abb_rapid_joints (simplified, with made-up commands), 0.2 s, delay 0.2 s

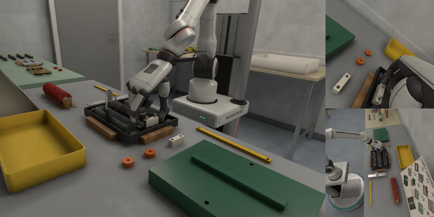R joints -24 7 114 -40 32 40, 607 208 858, 0 0 -100, 100 0 0, 36, tips 21 27 163, 22 106 165, 9 62 105, -14 57 93, -30 56 84. Torso joints 362. Camera 1016 686 1145, -65 -67 -35, -73 68 4
MoveAbsJ [-24.2,6.9,114.3,-40.0,32.3,40.2], v10, fine, tool0;
g_MoveTo 35.6;
Set_thumb [21.4,27.2,163.1];
Set_index [21.9,106.1,164.7];
Set_middle [8.8,62.2,105.1];
Set_ring [-13.8,57.0,93.3];
Set_little [-30.1,55.5,84.3];
Set_torso [361.5];

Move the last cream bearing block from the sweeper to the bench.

MoveAbsJ [-24.3,6.9,114.3,-40.1,32.4,40.3], v10, fine, tool0;
g_MoveTo 27.1;
Set_thumb [23.0,33.1,155.3];
Set_index [22.9,101.0,156.7];
Set_middle [8.8,62.2,104.7];
Set_ring [-13.8,57.0,93.2];
Set_little [-29.8,55.4,84.3];
